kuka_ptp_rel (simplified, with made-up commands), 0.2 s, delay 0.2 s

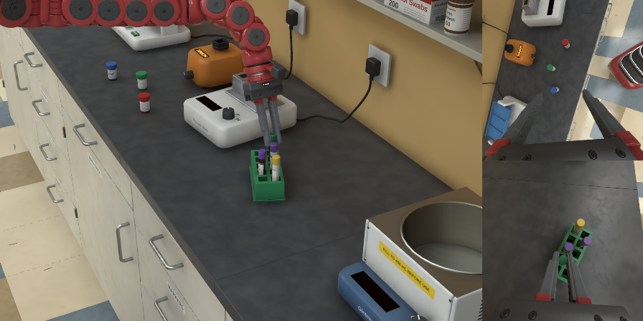R joints 30 26 18 2 -18 -27 -104, 333 -743 102, -32 -28 -90, -66 75 0, 14. L joints 25 22 -33 15 -8 -40 93, 636 -100 270, 12 -41 -91, -87 40 -29, 80. Torso joints 834. Camera -1100 -1074 929, 83 23 -51, 27 -96 -1

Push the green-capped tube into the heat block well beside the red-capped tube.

R: PTP_REL {A1 -3.92, A2 0.56, A3 2.30, A4 0.86, A5 0.04, A6 -1.12, A7 -4.69}
R: GRIP(4.2)
